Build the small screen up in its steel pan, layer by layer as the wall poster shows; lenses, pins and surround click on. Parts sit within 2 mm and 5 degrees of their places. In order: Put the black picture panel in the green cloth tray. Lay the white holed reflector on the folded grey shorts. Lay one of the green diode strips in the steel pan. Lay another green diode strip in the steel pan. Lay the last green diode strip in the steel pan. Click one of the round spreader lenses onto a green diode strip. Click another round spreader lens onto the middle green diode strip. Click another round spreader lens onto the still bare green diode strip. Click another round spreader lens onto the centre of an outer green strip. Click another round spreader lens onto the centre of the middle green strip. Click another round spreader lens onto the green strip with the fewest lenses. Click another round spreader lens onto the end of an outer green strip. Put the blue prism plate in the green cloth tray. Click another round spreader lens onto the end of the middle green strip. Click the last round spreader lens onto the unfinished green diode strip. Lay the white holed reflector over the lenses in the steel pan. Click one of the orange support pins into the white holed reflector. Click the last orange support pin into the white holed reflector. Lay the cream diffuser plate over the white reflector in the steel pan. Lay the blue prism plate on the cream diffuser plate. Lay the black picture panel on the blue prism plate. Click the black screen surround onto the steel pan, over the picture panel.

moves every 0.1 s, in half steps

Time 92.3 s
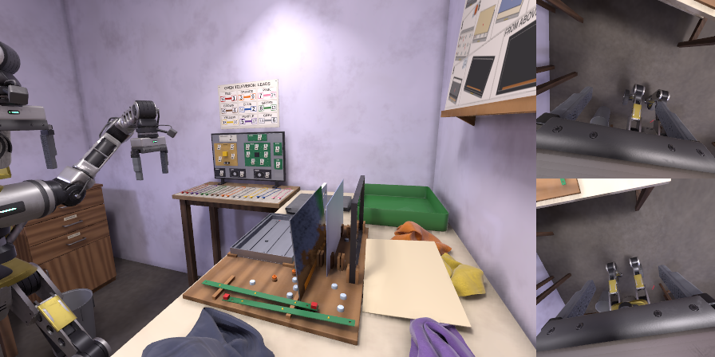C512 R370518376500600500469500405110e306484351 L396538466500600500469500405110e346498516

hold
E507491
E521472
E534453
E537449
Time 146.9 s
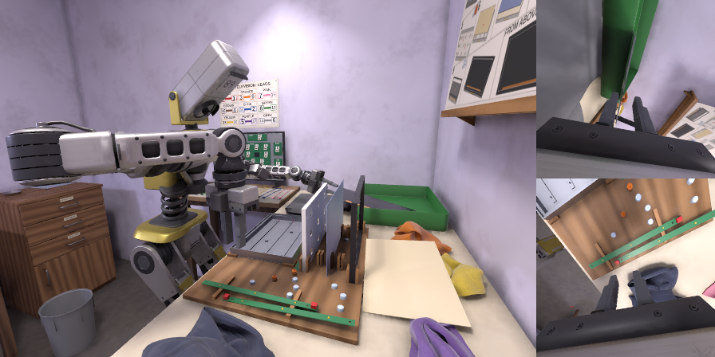C512 R475562379500600500579500439026e410508348 L570574533576527441523404486026e461555591

L498488455503514501500
L496486450504518500500
L492484447506520498500
L490482441506522498500
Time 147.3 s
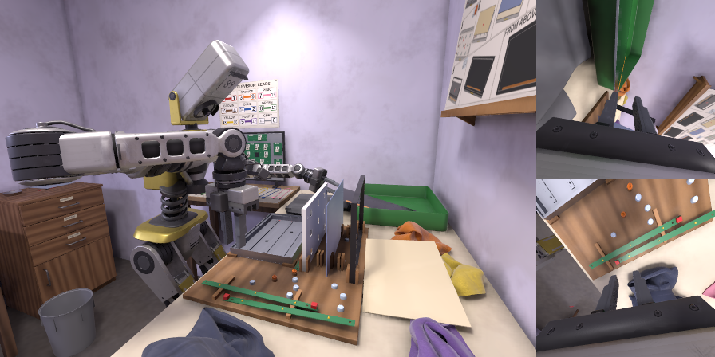C512 R475562379500600500579500439026e410508348 L569570522568528433520404480026e466555590

L488478438508524499500e533488496
L485476437510526498500e538484497
L481476436511528495500e537486495
L477478436513530494500e536486493
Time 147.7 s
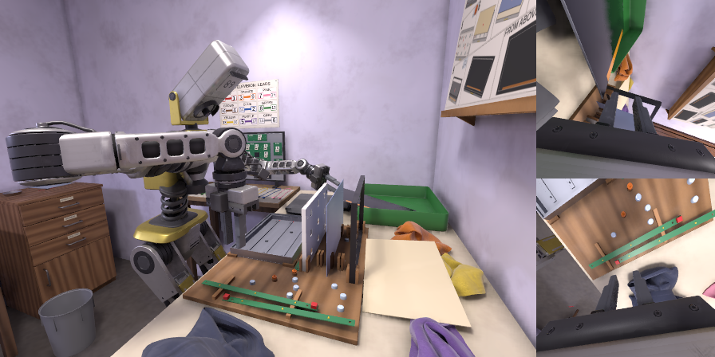C512 R475562379500600500579500439026e410508348 L566566508555532423513406470026e473552589

L474478439514530496500e538482492
L469476444515530495500e538480492
L467478449519530494500e536476493
L465480454521532493500e536474493
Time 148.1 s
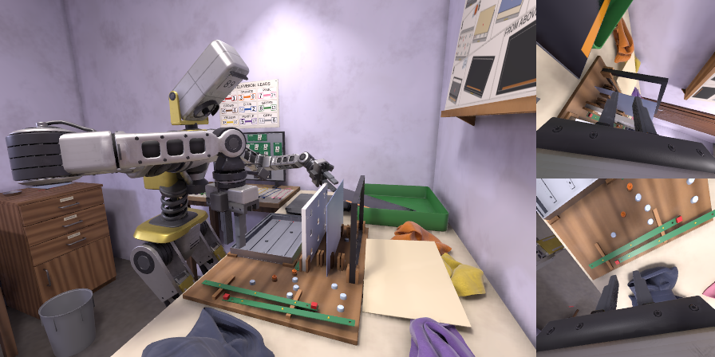C512 R475562379500600500579500439026e410508348 L559561496538541417501410456026e481548587

L464482461523532492500e536470493
L462484468523530492500e531466497
L462484477525530491500e531464495
L463486486527530492500e529460496
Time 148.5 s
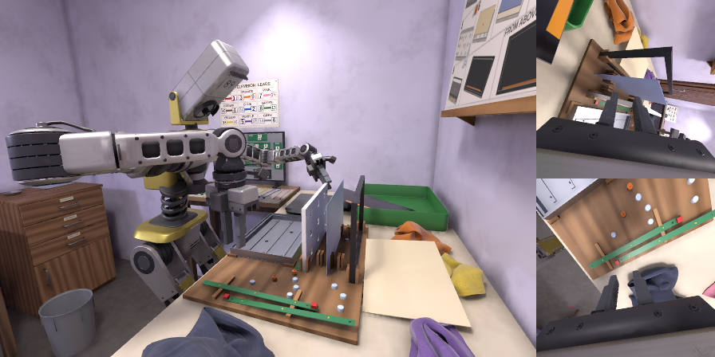C512 R475562379500600500579500439026e410508348 L551557490522554419484420442026e488541586

L465488494529528492500e527456497
L467490504529526492500e522456499
L466492513530524494500e517458499
L469494520530524494500e513456501
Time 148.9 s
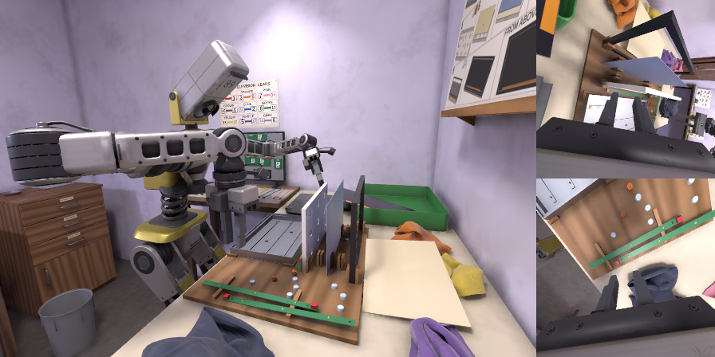C512 R475562379500600500579500439026e410508348 L544555492511570430468436431026e493532586

L472494525532522493500e510456502
L475492533532520493500e507460501
L476492539531518495500e501460506
L477492543529516496500e500458504
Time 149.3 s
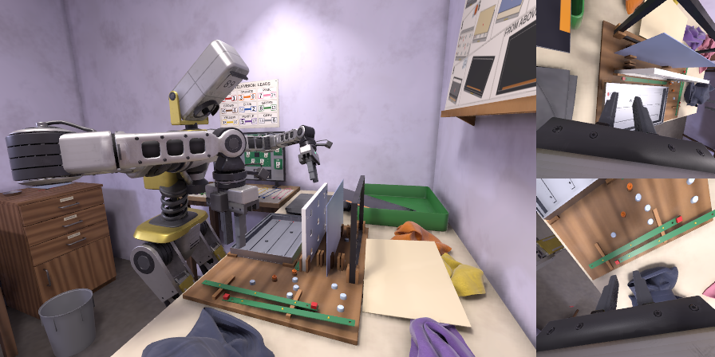C512 R475562379500600500579500439026e410508348 L538554499506584446455454424026e494523587

L481490546529514496500e498462505
L482490549529512496500e494466507
Re498494501 L480490550527510497500e490468507
L480488550525510498500e488472507
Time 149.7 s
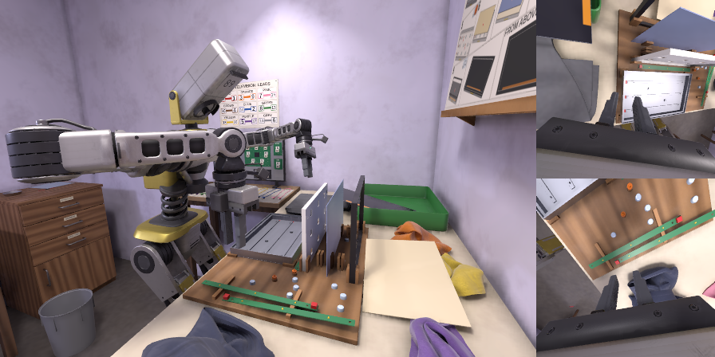C512 R475562379500600500579500439026e410507348 L534552509505593464447472420026e493515588

L482486549524508500500e488476507
L484486548524506500500e488474507
L483488547522506501500e486476508
L482488545520506500500e487480506
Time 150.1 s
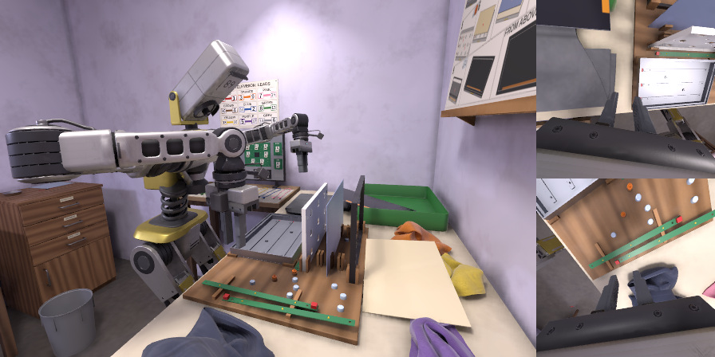C512 R475562379500600500579500439026e410507348 L531549520503598479443485419026e490510590

L483488542518504501500e486488508
L484488539516504502500e489488505
L485490535514504503500e489488505
L485490531514504503500e491488504
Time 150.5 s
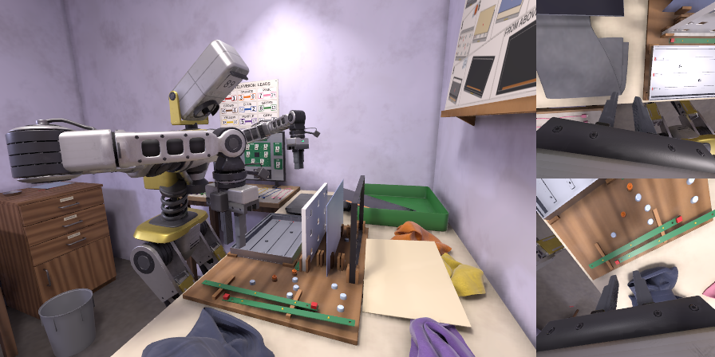C512 R475562379500600500579500439026e410507348 L527547528502600491440494420026e487507591

L488490527512502502500e491490504
L489492524510502502500e493496503
L490494522508502503500e493496503
L492494517507500501500e494496502
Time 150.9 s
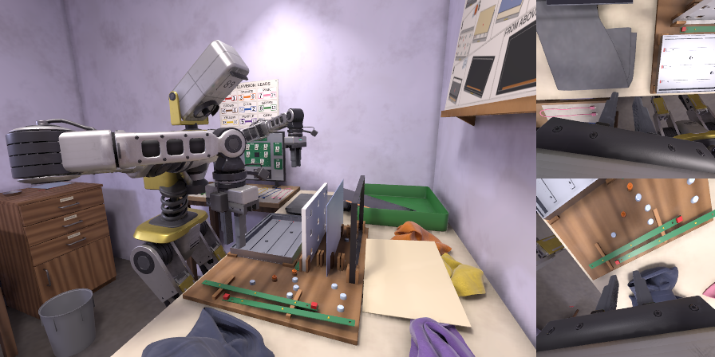C512 R475562379500600500579500439026e410507348 L525545533500600497439498421026e485506592

L495494513504500500500e494496502
L496496511504502500500e496496502
Re502508499 L496498506
hold
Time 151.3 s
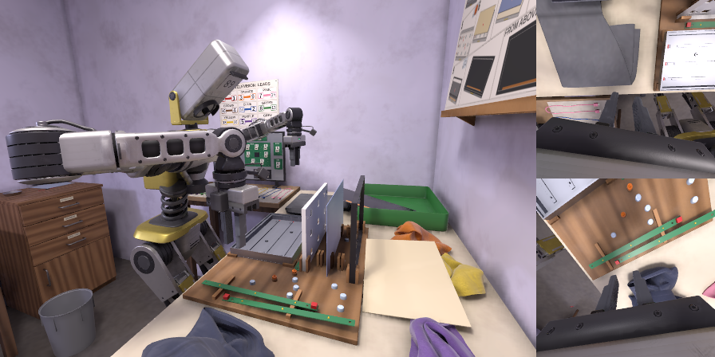C512 R475562379500600500579500439026e410508348 L524544535500600500439500421026e484505593

hold
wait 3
L500502500
hold
hold
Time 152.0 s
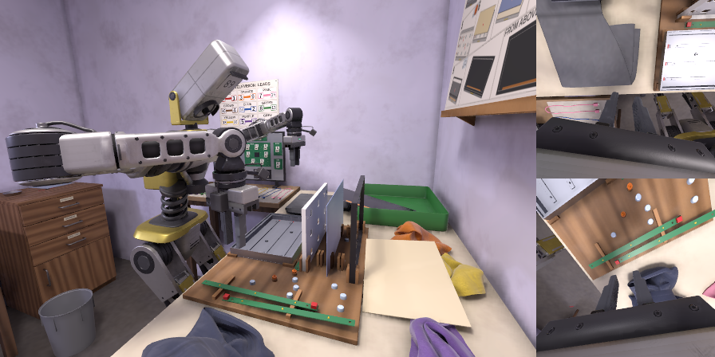C512 R475562379500600500579500439026e410508348 L524544535500600500439500421026e484505593

hold
L502504490501502497492
L504508479502506490500
L506512463505512481500
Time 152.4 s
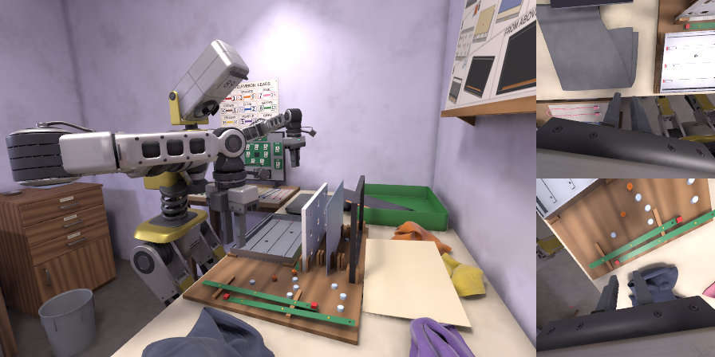C512 R475562379500600500579500439026e410508348 L524546532505600501436504423018e485505592

L507514451509516474500
L509516441509518470500
L511518434508518468500
L510516432508520468500e542468460
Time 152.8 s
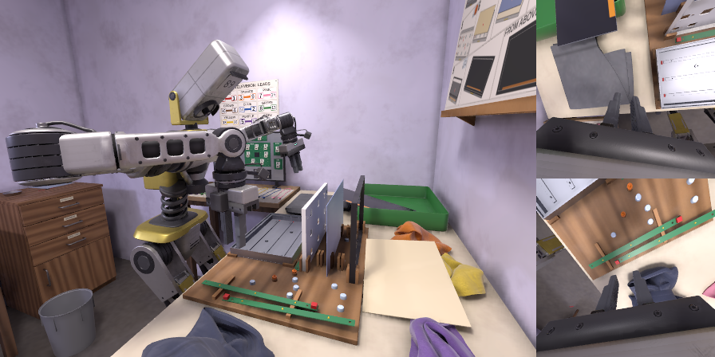C512 R475562379500600500579500439026e410508348 L526549519528596506430524433018e492500587

L510514432509520470500e545464452
L510512432508520468500
L511512434508520468500
L509510435508520468500
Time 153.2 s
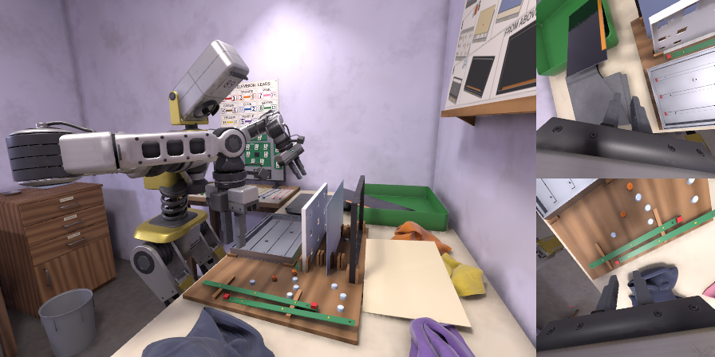C512 R475562379500600500579500439026e410508348 L529552504550586506429545446018e502494574

L509508435508520468500
L508508438508522468500
L508506438509520470500e538484416
L507506440509520470500e532486414
